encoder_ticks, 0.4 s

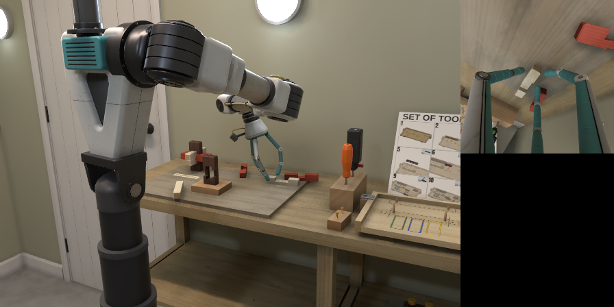R joints 69 8 -87 75 59 -100 51, 636 -33 42, 8 -32 -95, 96 27 -1, 45, tips 0 -38 200, 21 12 199, -21 12 200. Torso joints 496. Base. Camera -573 -801 505, 76 60 -26, 61 -79 -3
2838,2145,1056,2899,2714,916,2627,45,0,-38,200,21,12,199,-21,12,200,496,0,0,2048

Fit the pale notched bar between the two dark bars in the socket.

2830,2143,1052,2892,2707,926,2626,45,0,-38,200,20,11,200,-21,12,200,496,0,0,2048
